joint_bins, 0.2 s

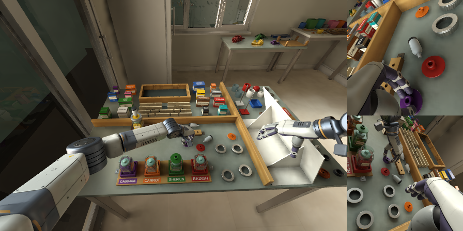R joints 52 101 -66 118 113 -44 -39, 400 -400 243, 0 0 -100, 71 71 0, 96, tips 15 -12 123, 21 106 124, 4 106 125, -13 107 122, -28 104 102. L joints 56 9 -86 67 50 -41 16, 573 -97 22, 0 0 -100, -64 77 0, 18, tips 15 -30 124, 24 -63 125, 6 -63 125, -10 -40 66, -21 -39 59. Torso joints 866. Base. Camera 131 -3 699, 70 -3 -72, -4 -100 0

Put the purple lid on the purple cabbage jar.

128 127 128 127 128 128 128 255 128 128 128 128 128 128 128 128 128 128 128 128 128 128 128 128 128 128 127 129 128 127 27 128 127 128 128 130 128 128 130 128 128 128 128 128 128 128 128 128 128 128
